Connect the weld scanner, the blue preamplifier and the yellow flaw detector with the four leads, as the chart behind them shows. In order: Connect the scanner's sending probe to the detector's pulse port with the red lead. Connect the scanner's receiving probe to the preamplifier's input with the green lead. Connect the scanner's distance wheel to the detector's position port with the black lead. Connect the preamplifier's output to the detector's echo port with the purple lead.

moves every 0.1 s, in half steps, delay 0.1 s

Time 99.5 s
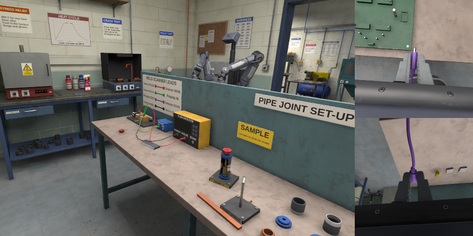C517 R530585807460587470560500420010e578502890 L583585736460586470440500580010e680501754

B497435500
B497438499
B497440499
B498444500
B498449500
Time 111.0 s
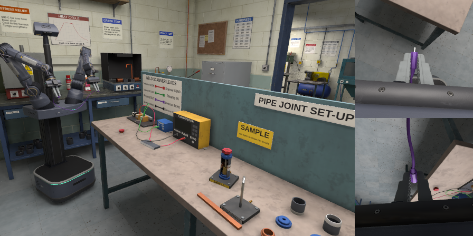C517 R276585658543587474552500586010e179502672 L322585734543586474448500415010e270501815

B512434582
B512433584
B513430587
B513429587
B514427590
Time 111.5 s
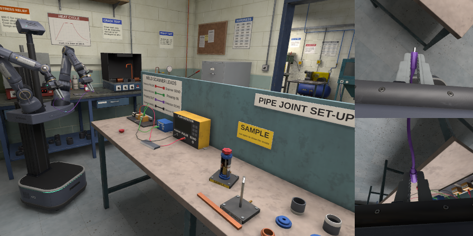C517 R289585646548587488524500597010e192502631 L311585733549586488476500403010e238501795

B513429588
B513429588
B513429588
B513429587
B513431585
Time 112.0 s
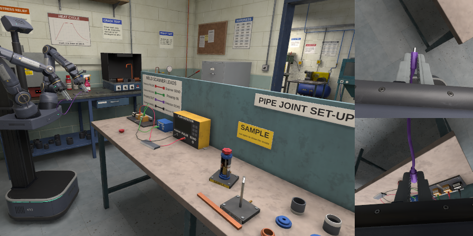C517 R307585638550587504492500600010e219502594 L300585727550586504507500400010e211501763

B512435580
B511438577
B510441573
B510444570
B509448565
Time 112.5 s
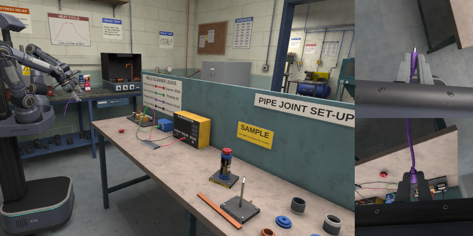C517 R324585636547587518464500593010e253502568 L292585719547586518535500406010e197501729

B508452559
B506457552
B506461548
B505467541
B504473534
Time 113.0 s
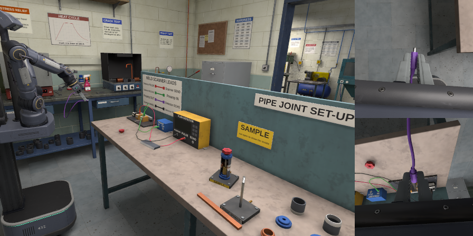C517 R336585637542587526447500585010e281502557 L289585713543586527553500415010e193501702

B503478527
B502483521
B501489513
hold
B501496501
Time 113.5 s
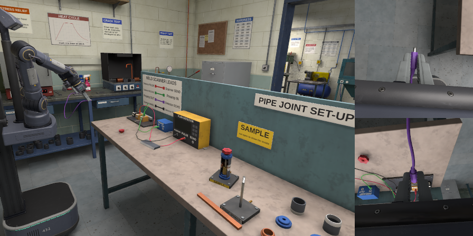C517 R341585639540587530440500580010e294502554 L288585710540586530559500419010e193501690

B501492500
B502484500
B503478500
B505471500
B506464500
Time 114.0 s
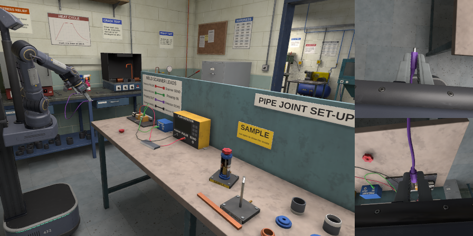C517 R345585634540587530440500580010e298502550 L292585706540586530559500419010e197501686

B506458500
B507453500
B508448500
B509442500
B509439500
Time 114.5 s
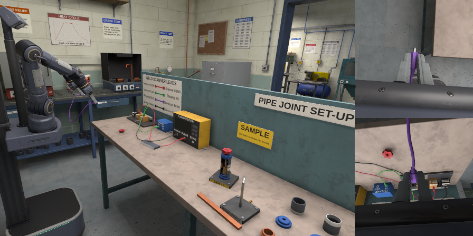C517 R362585617540587530440500580010e314502534 L309585689540586530559500419010e213501670

B509435500
B510431500
L501498497 B511428500
B511427500
B511426500
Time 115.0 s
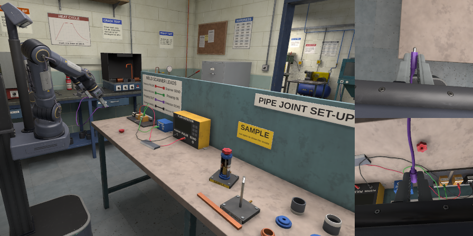C517 R388585592540587530440500580010e339502509 L335585664540586530559500419010e238501646

B511425500
B512425500
B512425500
B511427500
B511426500
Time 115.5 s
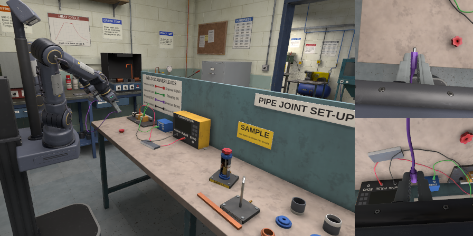C517 R416585564540587530440500580010e367502482 L363585636540586530559500419010e265501618

B510431500
B510433500
B509438500
B509441500
B508445500
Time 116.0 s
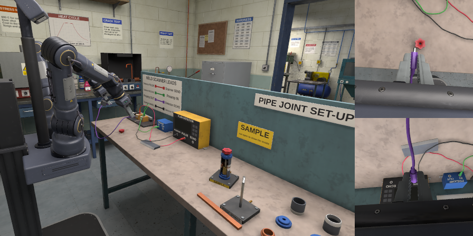C517 R441585539540587530440500580010e392502456 L388585611540586530559500419010e291501593

B508450500
B507455500
B506461500
B505469500
B504476500
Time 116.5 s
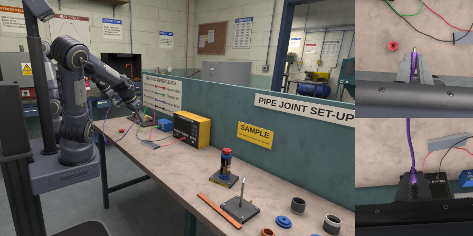C517 R458585522540587530440500580010e410502438 L405585594540586530559501420010e309501575

B503482500
B501488500
hold
hold
hold
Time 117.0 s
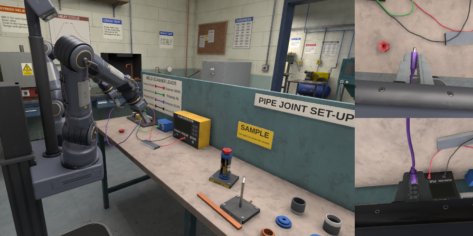C517 R463585517540587530440500580010e416502432 L410585589540586530559500420010e315501568

hold
hold
hold
R517508511 L521508509
R539516527 L542518521
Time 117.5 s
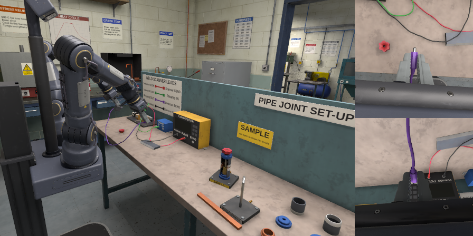C517 R462585518540587530440500580010e416502432 L409585589540586530559500419010e315501569

R564526541 L568528535
R575532549 L579532540
R581534552 L588536542
R582536554 L590536543
R581538552 L588540542
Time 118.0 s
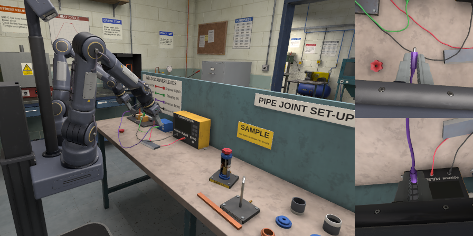C517 R480593529540587529440500580010e419497457 L429594599540587530559501420010e340497568

R579544551 L584546540499498498500
R574552547502498499500 L579558538
R568560544 L572566534
R559568539 L560574529
R553576538 L554580526
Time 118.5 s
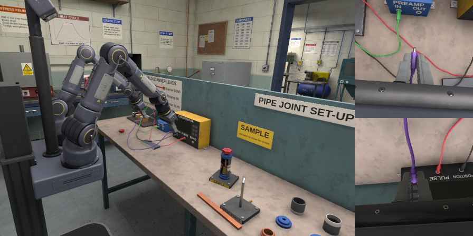C517 R500607542540587530440500580010e434503480 L449608609540587530560500420010e368504573

R552578538 L553584529
R553574538 L555578532
R548560536 L551564532
R544548533 L545550530
R538532530 L539534527
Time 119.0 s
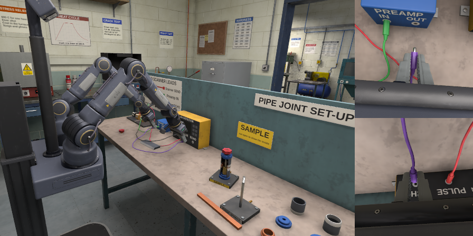C517 R514626552540587530439500580010e449518495 L464628617540587530560500420010e389519578

R530522523 L530524523
R518512513 L516512514
hold
hold
L499498498
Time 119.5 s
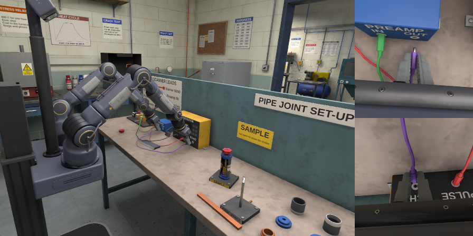C517 R519631556540587530439500579010e455525499 L469633622540587530560500420010e394526583

R497498499 L499498498500498500500
hold
L497498499
hold
hold
hold
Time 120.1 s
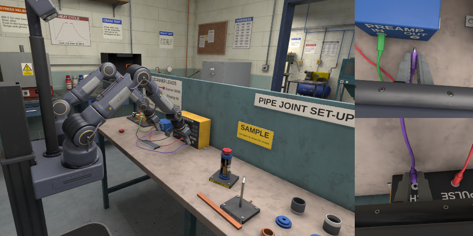C517 R519631556540587530439500580010e455525499 L469633622540587530561500421010e394526582

hold
R498496501
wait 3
R506500503 L505498504
R513500507499498503500 L511498512499500503500
R514500509 L514498513
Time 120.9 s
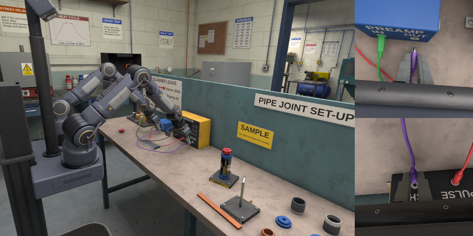C517 R520630557540587530439500579010e455525499 L470633622540587530561500421010e394527583

R511500508 L512498510
R509500509 L510498506
R511498508 L511498508
R515498512 L515498512
R525498518 L522498516
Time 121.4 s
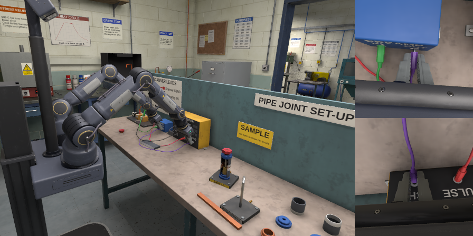C517 R523631559537588530439500579010e458528499 L473633625538588530561500421010e395530586

R533498524 L526498520
R540500529 L528498519501500497500
R529500521 L529498521
hold
hold
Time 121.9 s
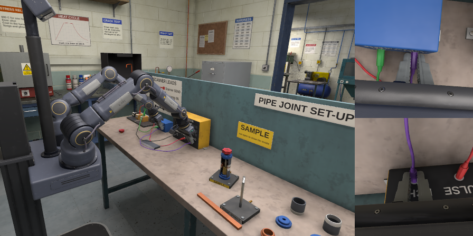C517 R524631560536589528439500579010e460532500 L474633626536589528561500421010e396533588

R526500520 L526498520
R517500511 L517498511
R507500505 L507498505
R500498500 L500498500
R496498497 L496498497
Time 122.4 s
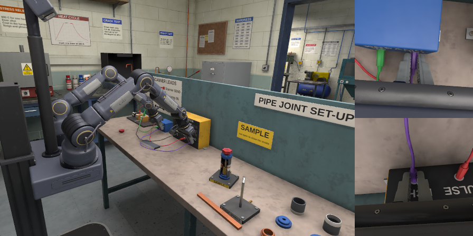C517 R524631560537588529439500579010e459531500 L474633626538588529561500421010e396532587

hold
hold
R499498498501500497524 L499498498500500500524
hold
hold
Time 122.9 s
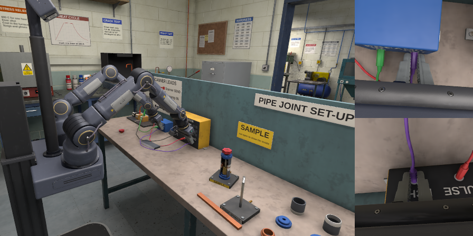C517 R524631560539587530439500579011e458529499 L474633626538587530561500421010e395530586

L496498497
R497498499
hold
R496496497 L497496499
R489478492 L489478492
R478456484 L480456483
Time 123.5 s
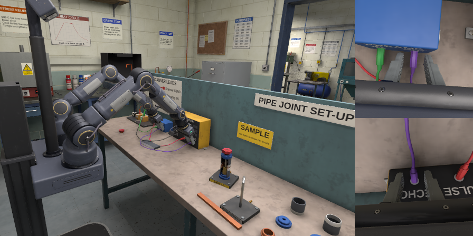C517 R524631559539587530439500579034e458529499 L474633625538587530561500421034e395530586

R464430474 L466430473
R454418463 L453418466
R445412459 L445412459
R440416455 L440416455
R437418454 L437420452500500500500
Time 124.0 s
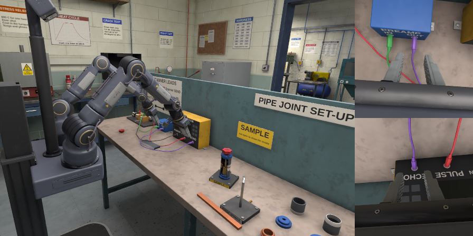C517 R515614552539587531439500579034e448514490 L465616619539587530561500421034e384516580

R437422454 L437424454e419448475
R447436460 L447434460
R462452470 L460452471
R478472484 L478474484
L490490494
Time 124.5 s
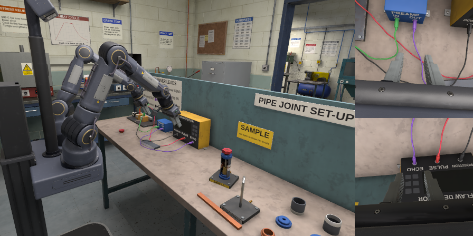C517 R501596542539587530439500579034e434502475 L451598608539587530561500421034e365503574

L499498498
R499500498
hold
hold
hold
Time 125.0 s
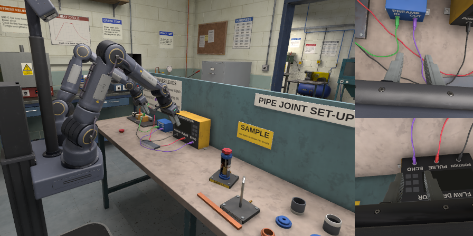C517 R500595541539587530439500579034e433502474 L450597607539587530561500421034e364503573

hold
hold
hold
hold
hold
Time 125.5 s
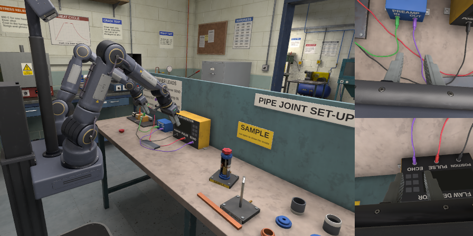C517 R500595541539587530439500579034e433502474 L450597607539587530561500421034e364503573

hold
hold
hold
hold
hold
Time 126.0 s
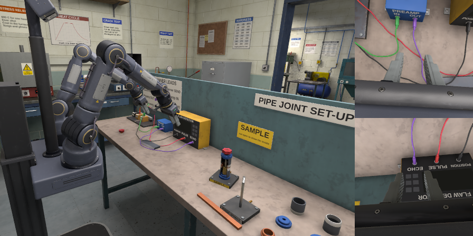C517 R500595541539587530439500579034e433502474 L450597607539587530561500421034e364503573

done
